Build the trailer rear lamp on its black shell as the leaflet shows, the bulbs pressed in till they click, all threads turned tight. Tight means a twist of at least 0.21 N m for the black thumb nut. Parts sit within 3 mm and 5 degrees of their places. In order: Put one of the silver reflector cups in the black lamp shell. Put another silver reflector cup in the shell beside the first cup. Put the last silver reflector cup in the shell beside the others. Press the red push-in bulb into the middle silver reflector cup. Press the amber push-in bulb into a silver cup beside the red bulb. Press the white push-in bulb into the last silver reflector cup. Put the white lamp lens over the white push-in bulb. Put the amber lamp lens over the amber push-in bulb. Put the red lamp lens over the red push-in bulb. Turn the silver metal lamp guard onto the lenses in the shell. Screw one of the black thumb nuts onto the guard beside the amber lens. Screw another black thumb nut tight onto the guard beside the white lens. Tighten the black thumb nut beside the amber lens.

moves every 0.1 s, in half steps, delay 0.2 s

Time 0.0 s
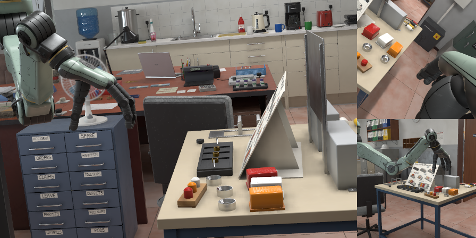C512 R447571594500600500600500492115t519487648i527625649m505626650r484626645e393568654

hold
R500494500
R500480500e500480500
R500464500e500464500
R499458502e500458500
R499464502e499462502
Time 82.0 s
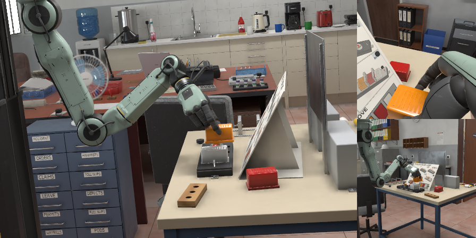C512 R521606714551586495491500400032t520521649i519590650m508554576r486551568e419605740

R496500604
R495504603502500501500
R496516596
R497526581
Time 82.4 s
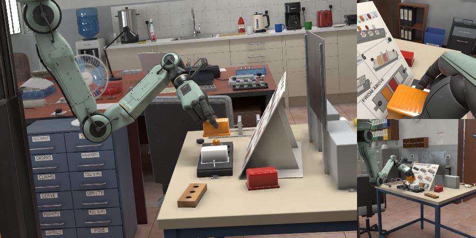C512 R520607739551586495490500400032t520521649i519590650m508554576r486551568e421604748

R499538554
R499544526
R499540507
R500530500
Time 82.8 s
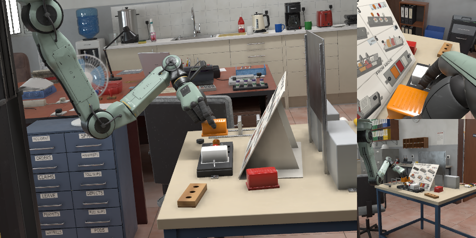C512 R520615752551586495490500400032t520521649i519590650m508554576r486551568e420603751

R500516500
R500504500500500500500
R500500500
hold
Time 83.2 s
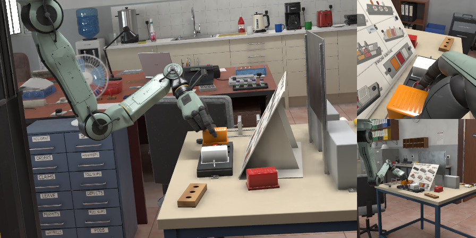C512 R520619752551586495490500400032t520521649i519590650m508554576r486551568e419604751

hold
R500504497499500502500
R501508496
R501508498496500502500
R502510501495500503500
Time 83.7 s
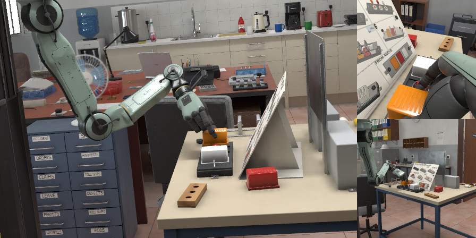C512 R520620752550586495490499400032t520521649i519590650m508554576r486551568e419604751

R503510503495500503500
R503510503496500505500
R500510503
R500510500
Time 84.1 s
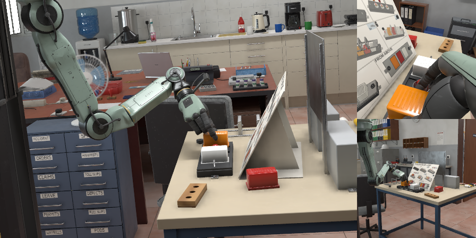C512 R521623752548588491490495401032t520521649i519590650m508554576r486551568e420603751

R502508501
R505504504
R503502503501500498500
R500504500503500497500
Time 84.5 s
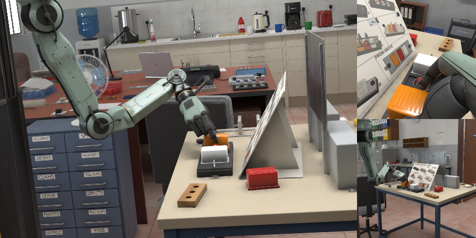C512 R521624752547588491490495401032t520521649i519590650m508554576r486551568e420603752

R498504499504498495500
R497504497507498495500
R497506497507500495500
R497506497
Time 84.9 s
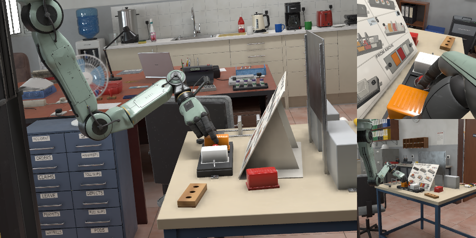C512 R521625752550586495491499400032t520521649i519590650m508554576r486551568e418604750

R497504497501500498500
R498502499
hold
hold
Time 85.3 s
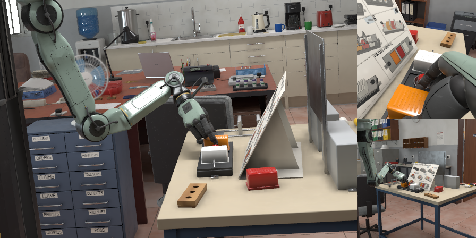C512 R521626752552586495491500400032t520521649i519590650m508554576r486551568e417605750

Rt500511499i501489499
R498500499t500502500i500498500
Rt500499500i500501500
R501500498
Rt500499500i500501500
R500498500i500501500
R499496502t500496500i500504500
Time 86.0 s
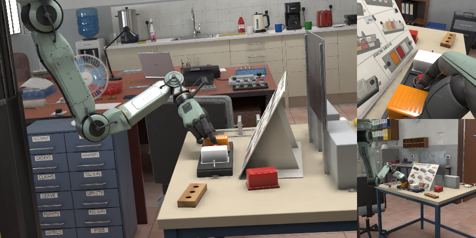C512 R521626751551586495491500400035t520519649i519592650m508554576r486551568e417605749

R499492502t500493500i500508500m500499505r500498505
R500474500t500491500i500510500m500500507r500499506
R501454498t500490500i500511500m500500507r500499506
R502434494t500489500i500511500m500500507r500499507
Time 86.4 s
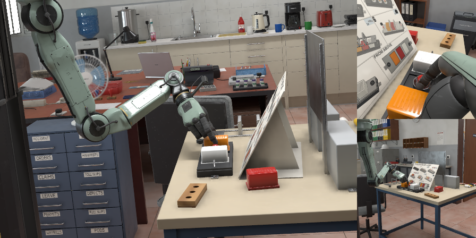C512 R521621751552586495491500400047t520511649i519601650m508553582r487550573e417605750

R503420484t500489500i500511500m500499506
R504416464t500489500i500511500m500499505r500499504
R505422441t500492500i500508500r500500502
R509442421t500495500
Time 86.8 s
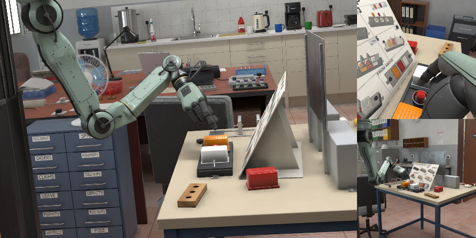C512 R521604746552586496491500400068t520497649i519616650m508552589r487549579e423603751

R510464407r500500501
R511482400
R512494398500498500500
R515498408500488500500
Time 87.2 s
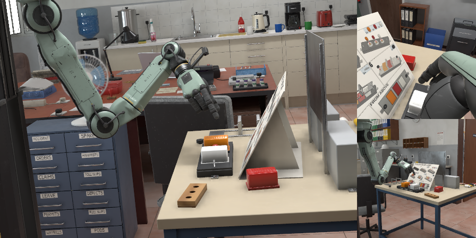C512 R523597728551586496491501400072t519494649i519618650m508552589r487549580e426602745

R514500421499478502500
R514500433497470503500
R515500442497466503500
R515500448497464503500
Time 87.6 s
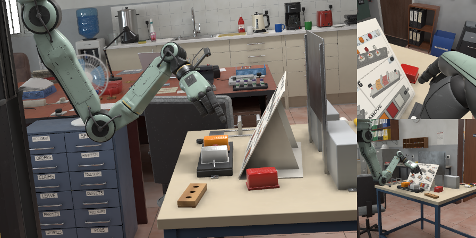C512 R526597710549587504507501400072t519494649i519618650m508552589r487549580e425603737

R517500452497464503500
R517500454497466503500
R516500456499466504500
R517500457497464503500
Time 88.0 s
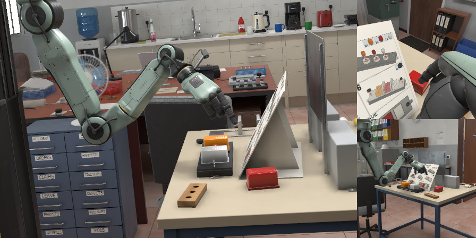C512 R529597697542589517537500407072t519494649i519618650m508552589r487549580e425603729

R519500459497464503500
R519500461497464503500
R521500463497464503500
R521500463497466503500
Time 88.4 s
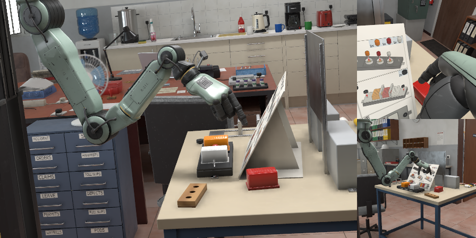C512 R533597689533591526562500421072t519494649i519618650m508552589r487549580e429600721

R521500463497466503500
R522500464496466502500
R522500464496466502500
R522504464496464502500
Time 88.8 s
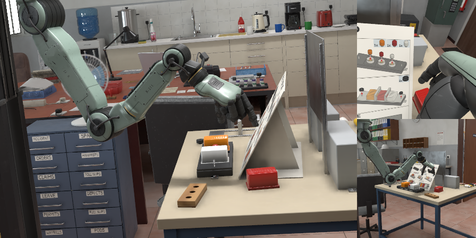C512 R537597681524592531578500438072t519494649i519618650m508552589r487549580e435595712

R524506462496464502500
R524510462496466502500
R524512462497466500500
R524518462496466499500
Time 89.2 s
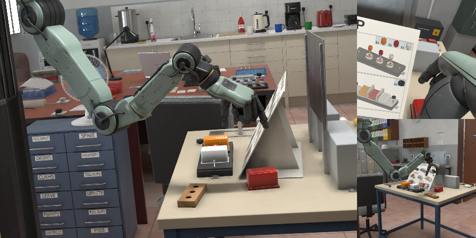C512 R542599672511593534594501466072t519494649i519618650m508552589r487549580e441588702

R522526464494466501500
R523538467494466501500
R520548470496468499500
R516564474496478499500
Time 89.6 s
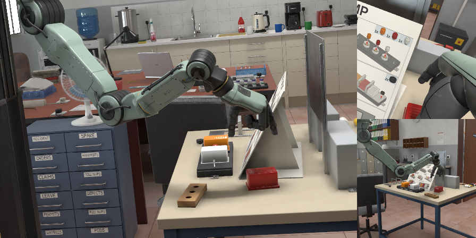C512 R546606664502595533600501493072t519494649i519618650m508552589r487549580e448579693

R511574481496490499500
R505568491498498499500
R503552497
R500530500
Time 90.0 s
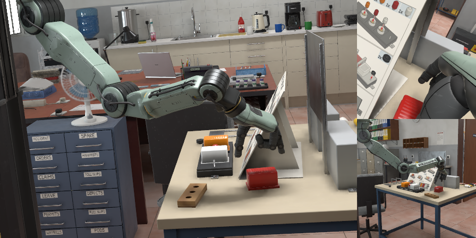C512 R548620660499595532600501501072t519494649i519618650m508552589r487549580e450574689

hold
R500502500
hold
R500504500t500501500i500499500
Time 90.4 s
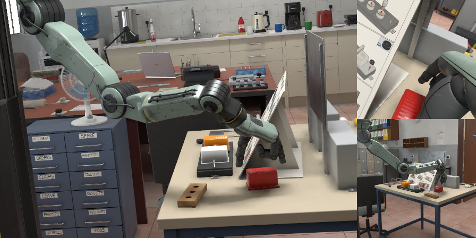C512 R548623660500595531600500500072t519494649i519618650m508552589r487549580e450575689

R500516500t500504500i500495500
R500530500t500508500i500492500
R500534500t500510500i500490500
R501532498t500510500i500490500
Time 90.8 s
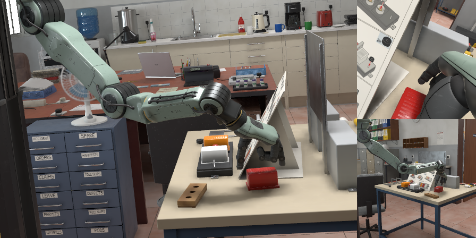C512 R548627660500595531600500500063t520500649i519611650m508552589r487549580e450575689

R500524500t500510500i500490500
R500512500t500501500i500499500
R500506500t500507500i501494500m500500497r500500497
Rt500514500i501486500m500500496r500500496
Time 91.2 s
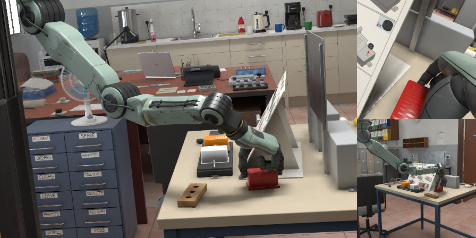C512 R548631660500595531600500500054t520505649i519606650m508552589r487549580e450574689

Rt500517500i501483500
Rt500519499i501481499m500500496r500500497
Rm500500496r500500497
R500498500t500519499m500500496r500500497
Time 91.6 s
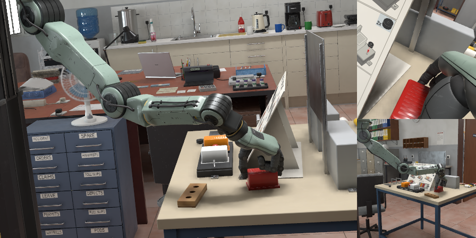C512 R549631660500595531600500500052t520507649i519604650m508552585r487549576e450574689

R500480500m500500496r500500497
R499458502m500500496r500501497
R495434503
R486420507m500501497r500501497
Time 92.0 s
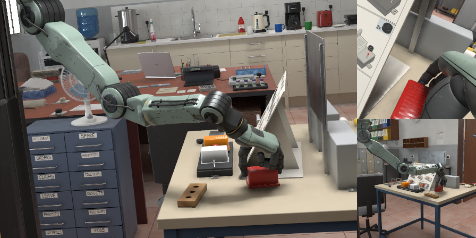C512 R548625660500595531600500500052t519507649i519604650m508552579r487549571e450575690

R474418512
R463422519
R448436527502502501500m500501499r500501498
R435452534
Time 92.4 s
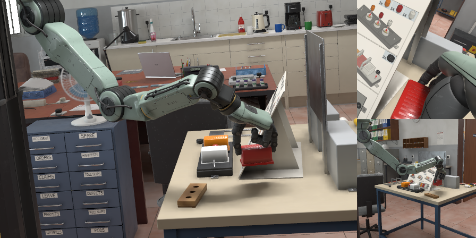C512 R543609663501595530600500500053t519507649i519604650m508553577r487550569e447579691

R424468541502502501500
R417482546502502501500
R415494554503502503500
R419498563503502503500
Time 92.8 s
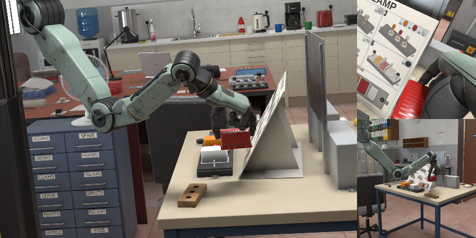C512 R525602673502595530600499496053t519507649i519604650m508554576r487551567e437589698

R430500572503502503500
R445500584503502503500
R466502597502502501500
R486502601500502503500
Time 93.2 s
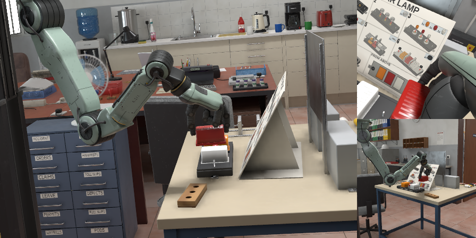C512 R512601688503595531600499493053t519507649i519604650m508554576r487551567e425599709

R505500600
R519502602502502501500
R527508598
R528512597501502498500
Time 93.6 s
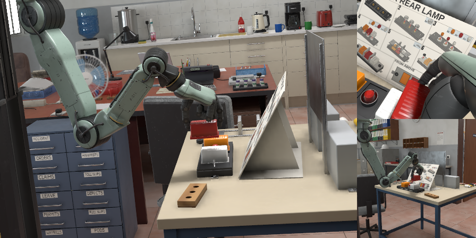C512 R513602713502595530600500491053t519507649i519604650m508554576r487551567e421603720

R526526587
R522542573
R514552551
R507554526
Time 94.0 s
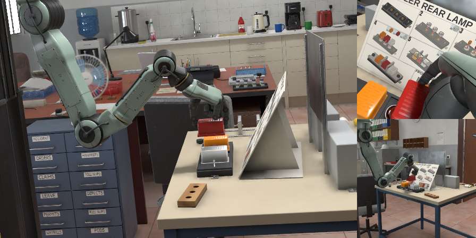C512 R519609731503595530600500491053t519507649i519604650m508554576r487551567e419605728

R502546507
R500536500
R500524497
hold
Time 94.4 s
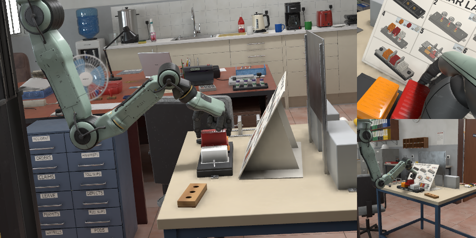C512 R520618733503595531600500491053t519507649i519604650m508554576r487551567e414606730

hold
hold
hold
R500502500499500502500
R502506501497502503500
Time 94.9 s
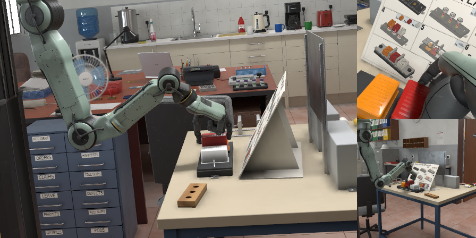C512 R520619733503595531600500490053t519507649i519604650m508554576r487551567e413606730

R502508501496502505500
R502510501495500503500
R502510501495500503500
R502510504496500505500
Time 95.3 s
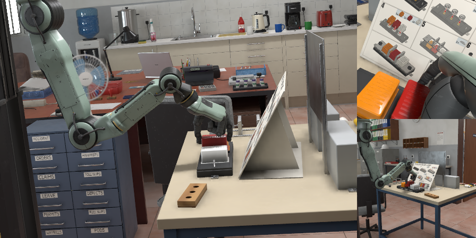C512 R520621733501596527599502490053t519507649i519604650m508554576r487551567e414606731

R502510501497500503500
R500510500
R502508501
R505504504
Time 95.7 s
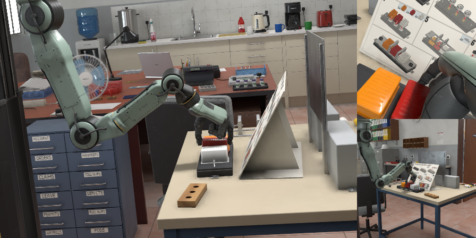C512 R520624733499597526599504490053t519507649i519604650m508554576r487551567e414606731

R505502504
R502502501503500497500
R498504499504500495500
R497506497504500495500
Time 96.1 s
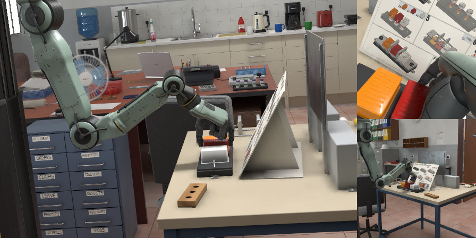C512 R521625734500596527599503490053t519506649i519604650m508554576r487551567e414606731

R497506497505500497500
R495506496505500497500
R497504497
R498502499501500498500
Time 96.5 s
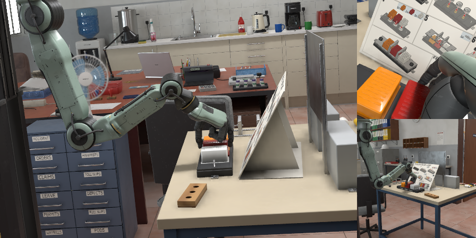C512 R520626733503595530599500489053t519507649i519604650m508554576r487551567e411607731

hold
Rt502520499r500501500
hold
Rt501510500i501491500
Rt499500500i500499500r500499500
R500498500t500499500i500501500
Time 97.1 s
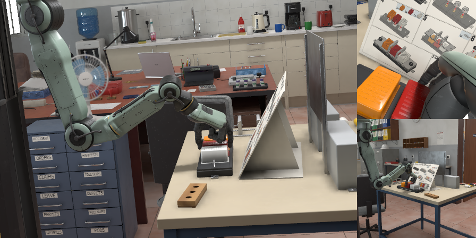C512 R520626733503595531599500490056t519505649i519605650m508554576r487551567e411607731

Rt500499500
Rt500499500
Rt500499500i500501500
R500498500t500495500i500505500m500500501r500500501
R500494500t500492500i500510500m500499506r500498506
R499482502t500490500i500511500m500498509r500499508
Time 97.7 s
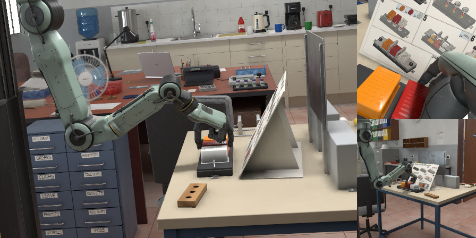C512 R520625733503595531599500489061t519502649i519609650m508554577r487551568e411607731

R499466502t500492500i500509500m500498509r500500508
R507456516i501504500m500500507r500499506
R520456545r500499504
R529468571503500500500m500501503r500499503
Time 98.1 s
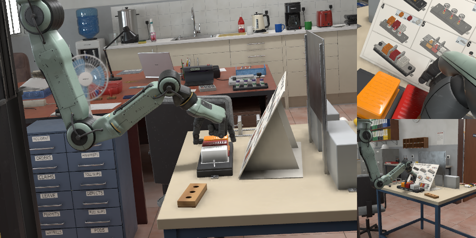C512 R521618736504595531599500489075t519492649i519620650m508552587r487549577e414606731

R535484589506500499500
R537494596507500501500m500500501
R537494596508500499500
R537496596510500498500
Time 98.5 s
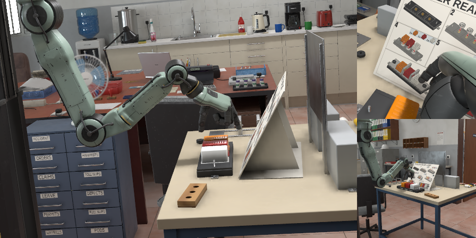C512 R528614753503594534599501489075t519492649i520620650m508553589r487548580e421604735

R538496595510500498500
R538496595511500499500
R538496597513500497500
R537496596511502496500
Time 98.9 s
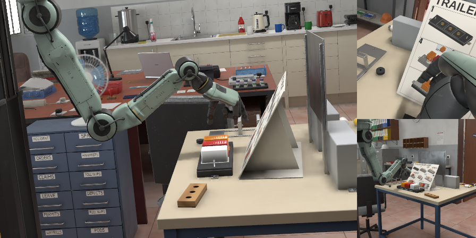C512 R538613778503591541599501490075t519492649i520620650m508553589r487548580e429601741

R537496596510502498500
R537496596510500498500
R538496595510500498500
R540496593510502498500
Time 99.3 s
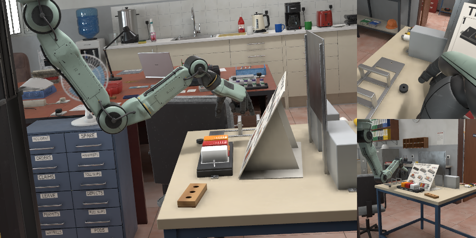C512 R547612799504588548599501489075t519492649i520620650m508553589r487548580e436597749

R540494596507502498500
R537498593
R535502586
R527514567
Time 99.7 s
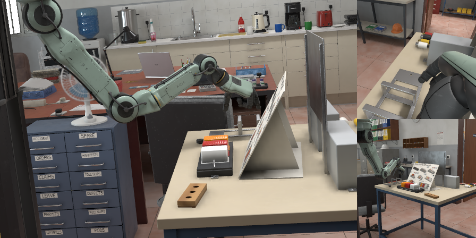C512 R555612818505586551599501489075t519492649i520620650m508553589r487548580e445590758

R516528540
R509530518
hold
R501502498501500498500
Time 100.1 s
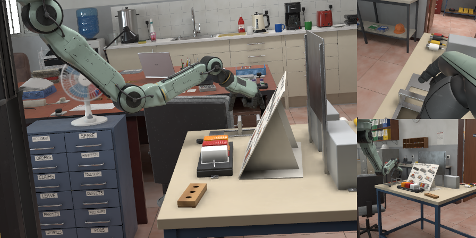C512 R559617829505586551599501489075t519492649i520620650m508553589r487548580e449585764

hold
hold
R501516498t501504500i500496500
R501532498t501507500i500492500
